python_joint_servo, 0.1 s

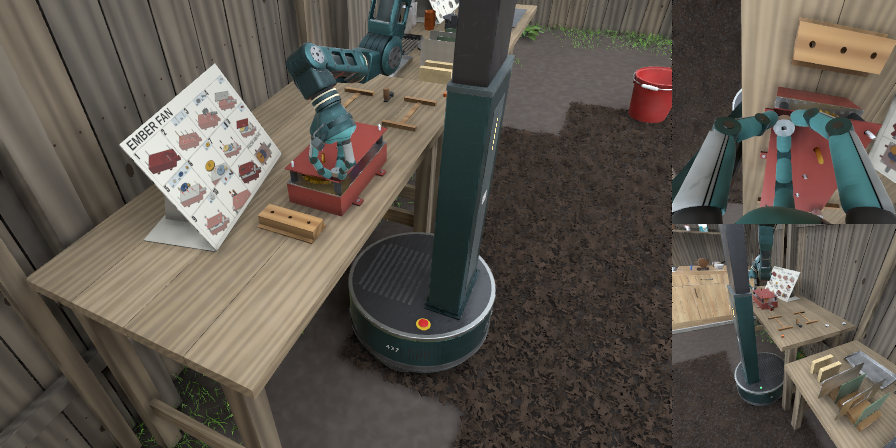R joints -78 15 97 41 -101 110, 94 394 941, 0 0 -100, 94 -35 0, 20, tips 0 -17 152, 16 9 153, -17 10 152. Torso joints 795. Base. Camera -366 1185 1543, 39 -66 -64, -88 -47 -6
arm.servo_j([-1.356, 0.257, 1.690, 0.709, -1.764, 1.922])
arm.gripper.move(0.020)
arm.move_thumb(0.000, -0.017, 0.152)
arm.move_index(0.016, 0.009, 0.153)
arm.move_middle(-0.017, 0.010, 0.152)
torso.move(0.795)
base.move(0.000, 0.000, 0.000)

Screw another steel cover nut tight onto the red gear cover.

arm.servo_j([-1.356, 0.257, 1.689, 0.710, -1.762, 1.921])
arm.gripper.move(0.005)
arm.move_thumb(0.000, -0.008, 0.148)
arm.move_index(0.004, 0.003, 0.147)
arm.move_middle(-0.006, 0.003, 0.147)
